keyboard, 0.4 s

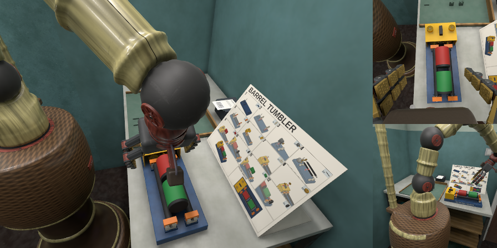R -48 363 336, -14 87 47, 95 0 30, 122. Base. Camera 604, 3 62 78, 100 -4 0

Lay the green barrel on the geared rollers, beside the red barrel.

> r1 z10
